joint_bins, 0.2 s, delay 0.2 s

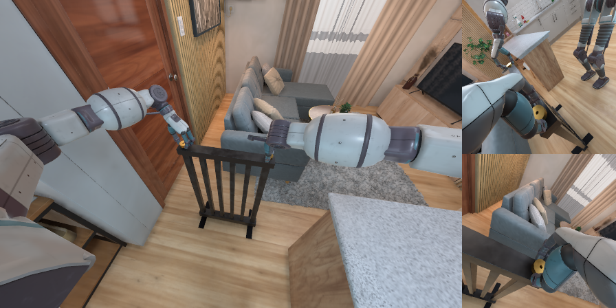R joints 109 26 -108 103 44 -68 89, 736 33 910, 0 -1 -100, 100 3 0, 31, tips 22 32 153, 29 84 154, 5 84 154. L joints 82 64 -68 76 116 -83 -91, 668 476 910, -2 1 -100, 11 99 0, 31, tips 21 -32 153, 29 -84 154, 5 -82 154. Torso joints 492. Base. Head 20 46. Camera 183 27 1459, 65 24 -72, 34 -94 0

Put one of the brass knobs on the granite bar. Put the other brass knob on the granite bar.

137 129 115 119 168 169 55 35 128 128 128 128 128 128 128 128 128 128 142 118 151 107 174 198 35 128 128 128 128 128 128 128 128 128 129 128 128 128 128 128
